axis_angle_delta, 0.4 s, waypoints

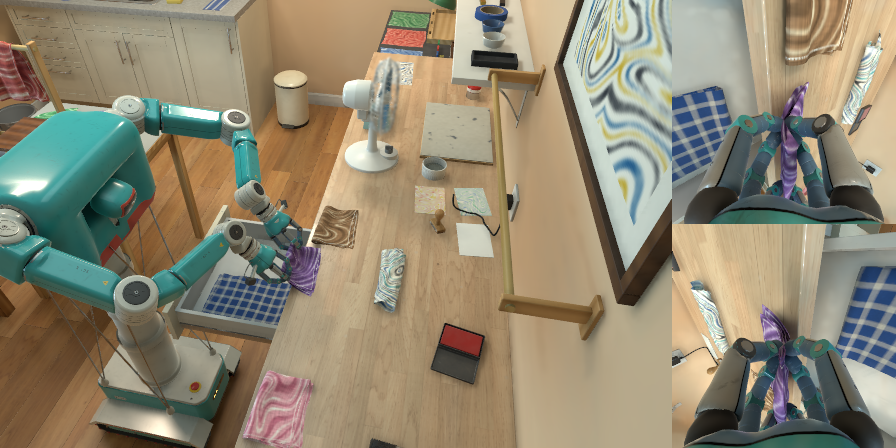R 590 1 954, 64 9 -76, -58 71 -40, 6, tips 0 -10 121, 9 0 121, 0 9 121, -9 0 121. L 590 128 953, 64 -9 -76, 58 71 40, 6, tips 0 10 122, 9 0 120, 0 -9 121, -10 0 122. Base. Camera 925 -847 2011, -15 71 -69, 98 21 -1

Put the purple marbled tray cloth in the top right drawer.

right position: -3.8 1.1 6.7; rotation: -0.02 1.00 -0.01 13.2; gripper: 0.0; thumb: 0.0 1.0 -0.6; index: -1.4 0.0 -0.8; middle: 0.0 -1.4 -0.9; ring: 1.4 0.0 -0.8
left position: -3.8 1.1 6.8; rotation: 0.00 1.00 0.00 12.9; gripper: 0.0; thumb: 0.0 -0.3 -0.1; index: -0.3 0.0 -0.2; middle: 0.0 0.5 -0.2; ring: 0.7 0.0 -0.3
base: 0.0 0.0 0.0
